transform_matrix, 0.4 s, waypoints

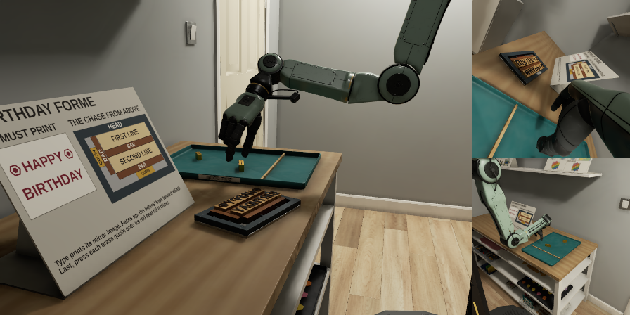R 524 234 76, 20 9 -98, -2 100 8, 42, tips 19 14 149, 19 98 150, 8 53 90, -13 49 80. Base. Camera -53 1205 349, 50 -83 -24, -86 -51 0
matrix: -0.980 -0.021 0.196 0.524 -0.004 0.996 0.087 0.234 -0.197 0.084 -0.977 0.076; gripper: 0.042; thumb: 0.019 0.014 0.149; index: 0.019 0.098 0.150; middle: 0.008 0.053 0.090; ring: -0.013 0.049 0.080
base: 0.000 0.000 0.000

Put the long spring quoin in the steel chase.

matrix: -0.880 -0.436 0.189 0.558 -0.416 0.899 0.140 0.164 -0.231 0.044 -0.972 0.070; ring: -0.013 0.048 0.080
